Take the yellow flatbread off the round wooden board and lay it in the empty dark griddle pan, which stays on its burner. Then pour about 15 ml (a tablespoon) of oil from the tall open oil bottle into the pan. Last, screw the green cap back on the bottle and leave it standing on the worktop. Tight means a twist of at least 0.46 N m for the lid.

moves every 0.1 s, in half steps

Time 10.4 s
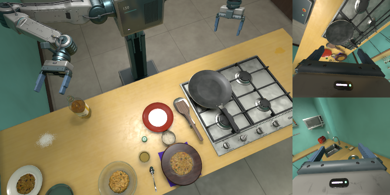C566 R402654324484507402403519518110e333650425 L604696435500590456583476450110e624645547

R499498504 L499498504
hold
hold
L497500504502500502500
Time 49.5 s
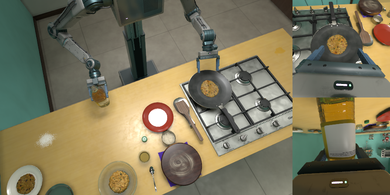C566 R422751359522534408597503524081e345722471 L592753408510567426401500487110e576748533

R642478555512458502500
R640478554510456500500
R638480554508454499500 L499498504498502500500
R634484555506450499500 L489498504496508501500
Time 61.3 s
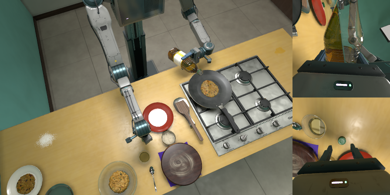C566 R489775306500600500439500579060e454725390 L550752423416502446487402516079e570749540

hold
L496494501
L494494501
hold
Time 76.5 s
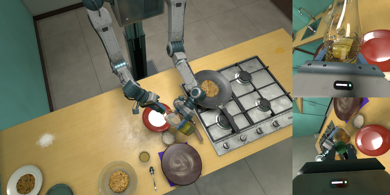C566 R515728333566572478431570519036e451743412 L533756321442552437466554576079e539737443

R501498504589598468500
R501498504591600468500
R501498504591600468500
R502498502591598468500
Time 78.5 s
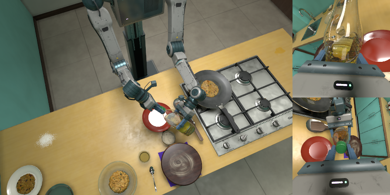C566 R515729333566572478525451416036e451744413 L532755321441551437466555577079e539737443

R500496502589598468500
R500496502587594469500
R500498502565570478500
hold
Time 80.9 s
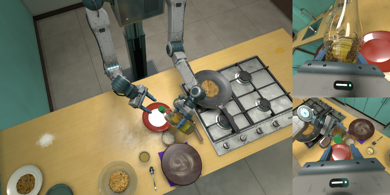C566 R501719335566571478466502406060e437743406 L533755323441550436464554576079e538739445

R394482492 L507452595505496527500
R423488496 L509444616506496536500
R459490503 L512444624507496540500
L507450625507496540500
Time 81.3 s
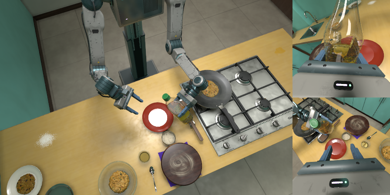C566 R486718333567571478466503406060e417741402 L533748337436543436454545577079e539747458

R501496504 L504460623507494540500
L492474621507494538500
L480488618507492538500
L466504618507490538500
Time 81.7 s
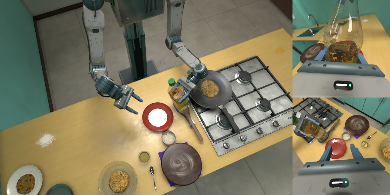C566 R486718333567571478466503406060e417741402 L533743359429528435441527576079e538755475

L458520616507486538500
L451534613508486536500
L449542609508484534500
L457544592507488528500
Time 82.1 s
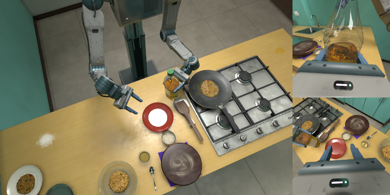C566 R485718333567571478466502406060e417741402 L525748378430516430431510572079e528759497

L469544568506490521500
L483540539
L492540519
L499536508502500502500
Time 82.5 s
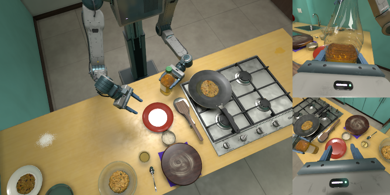C566 R485717333567571478466502406060e417741402 L521756386432512428427502568079e522759509

L499530504
L499520504
hold
hold
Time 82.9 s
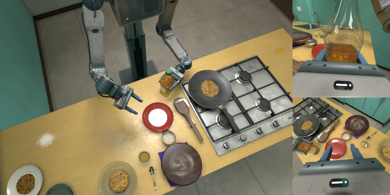C566 R485718333567571478466502406060e417741402 L521761386432512428427500569079e522759509

hold
hold
hold
hold
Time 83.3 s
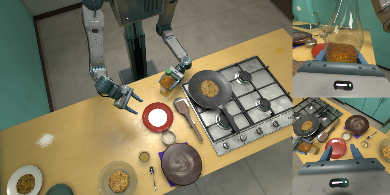C566 R485718333567571478466502406060e417741402 L521761386432512428427500569079e522759509

hold
R500496502 L502494502
hold
hold
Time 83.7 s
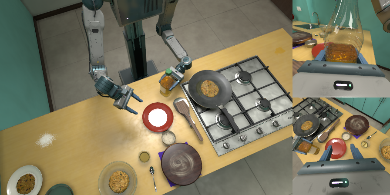C566 R485718333567571478466502406060e417741402 L521761386432512428427501569079e522759509

hold
hold
L499498504500500500531
hold
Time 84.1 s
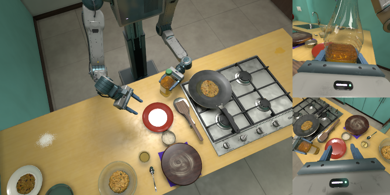C566 R485718333567571478466502406060e417741402 L521761386432512428427500569079e522759509

hold
hold
L500496502
hold
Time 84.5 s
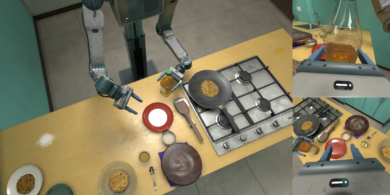C566 R485717333567571478466502406060e417741402 L521761386432512428427501569107e522759509

hold
hold
L508498512
L522494526
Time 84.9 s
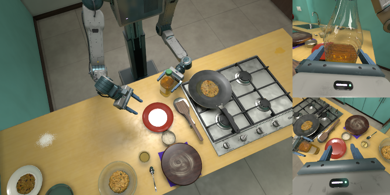C566 R485718333567571478466502406060e417741402 L521761386432512428427500569110e522759509

L542490546
L561486564
L573486579
L578484584
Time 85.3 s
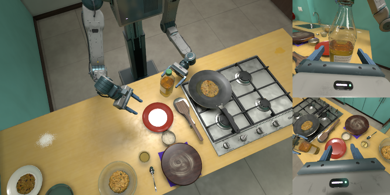C566 R485718333567571478466502406060e417741402 L530759395432512428427500569110e533759519

L573484579
L561486566
L542490546
R498498502 L522494526
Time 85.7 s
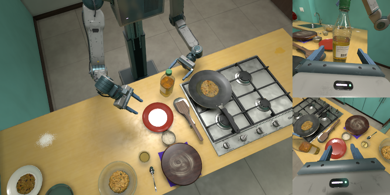C566 R486717333567571478466502406060e417741402 L541757407432512428427500569110e549756532

hold
hold
hold
hold
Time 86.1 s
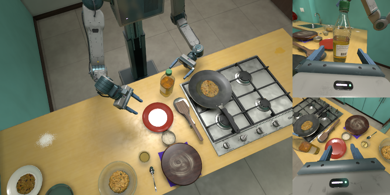C566 R485718333567571478466502406060e417741402 L542757408432512428427500569110e550755534

hold
hold
hold
L500500502
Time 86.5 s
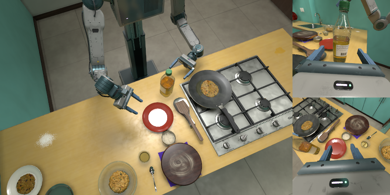C566 R485718333567571478466502406060e417741402 L542757408432512428427500569110e550755534

hold
hold
hold
hold
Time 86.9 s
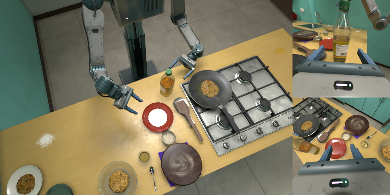C566 R485718333567571478466502406060e417741402 L542757408432512428427500569110e550755534

hold
hold
hold
hold
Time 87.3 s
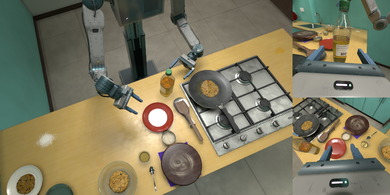C566 R485718333567571478466502406060e417741402 L542757408432512428427500569110e550755534

hold
hold
hold
hold
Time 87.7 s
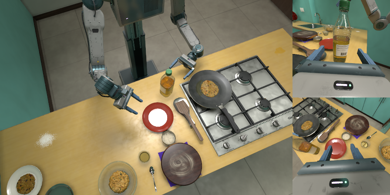C566 R485718333567571478466502406060e417741402 L542757408432512428427500569110e550755534

hold
hold
hold
hold
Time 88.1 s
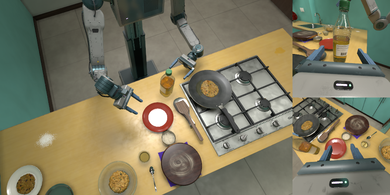C566 R485718333567571478466502406060e417741402 L542757408432512428427500569110e550755534

done
